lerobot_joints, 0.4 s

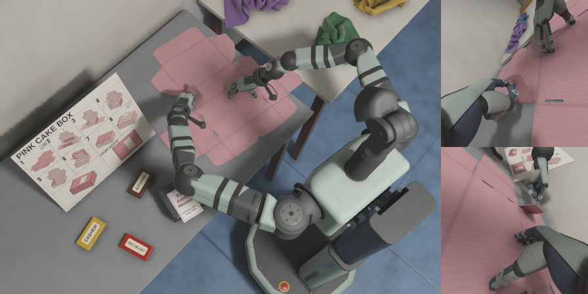R joints 88 29 67 83 27 1 -88, 567 -58 13, 3 3 -100, 61 79 4, 81, tips 12 -9 104, 18 89 104, 3 89 105, -11 90 102. L joints 89 35 66 70 20 -12 -90, 639 143 45, 11 -12 -99, -69 70 -17, 0, tips 28 -65 79, 24 -93 102, 4 -34 54, -9 -31 49. Torso joints 696. Base. Camera -32 560 1585, 28 -25 -93, -62 -79 2
{"right_j1.pos": 88.2, "right_j2.pos": 28.8, "right_j3.pos": 67.5, "right_j4.pos": 82.7, "right_j5.pos": 27.4, "right_j6.pos": 0.7, "right_j7.pos": -87.6, "right_grip.pos": 100, "right_thumb_x.pos": 12.3, "right_thumb_y.pos": -9.2, "right_thumb_z.pos": 103.6, "right_index_x.pos": 17.8, "right_index_y.pos": 89.1, "right_index_z.pos": 104.2, "right_middle_x.pos": 3.1, "right_middle_y.pos": 89.2, "right_middle_z.pos": 105.3, "right_ring_x.pos": -10.5, "right_ring_y.pos": 89.9, "right_ring_z.pos": 102.2, "left_j1.pos": 89.3, "left_j2.pos": 34.6, "left_j3.pos": 66.2, "left_j4.pos": 69.9, "left_j5.pos": 19.8, "left_j6.pos": -11.5, "left_j7.pos": -90.2, "left_grip.pos": 0, "left_thumb_x.pos": 27.9, "left_thumb_y.pos": -65.5, "left_thumb_z.pos": 79.3, "left_index_x.pos": 23.7, "left_index_y.pos": -92.6, "left_index_z.pos": 102.3, "left_middle_x.pos": 4.4, "left_middle_y.pos": -33.7, "left_middle_z.pos": 53.6, "left_ring_x.pos": -8.5, "left_ring_y.pos": -31.4, "left_ring_z.pos": 49.2, "t1.pos": 695.6, "forward.pos": 0.0, "left.pos": 0.0, "turn_left.pos": 0.0}

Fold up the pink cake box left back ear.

{"right_j1.pos": 86.5, "right_j2.pos": 28.3, "right_j3.pos": 66.8, "right_j4.pos": 81.2, "right_j5.pos": 26.7, "right_j6.pos": 0.1, "right_j7.pos": -88.4, "right_grip.pos": 87, "right_thumb_x.pos": 12.3, "right_thumb_y.pos": 10.6, "right_thumb_z.pos": 107.6, "right_index_x.pos": 17.8, "right_index_y.pos": 89.0, "right_index_z.pos": 104.3, "right_middle_x.pos": 3.9, "right_middle_y.pos": 74.0, "right_middle_z.pos": 107.3, "right_ring_x.pos": -10.6, "right_ring_y.pos": 89.9, "right_ring_z.pos": 102.2, "left_j1.pos": 88.1, "left_j2.pos": 32.8, "left_j3.pos": 66.8, "left_j4.pos": 68.6, "left_j5.pos": 19.7, "left_j6.pos": -10.8, "left_j7.pos": -90.0, "left_grip.pos": 0, "left_thumb_x.pos": 28.0, "left_thumb_y.pos": -65.2, "left_thumb_z.pos": 79.2, "left_index_x.pos": 24.7, "left_index_y.pos": -95.1, "left_index_z.pos": 101.3, "left_middle_x.pos": 4.4, "left_middle_y.pos": -33.8, "left_middle_z.pos": 53.5, "left_ring_x.pos": -8.5, "left_ring_y.pos": -31.4, "left_ring_z.pos": 49.1, "t1.pos": 694.5, "forward.pos": -0.1, "left.pos": 0.1, "turn_left.pos": 0.0}
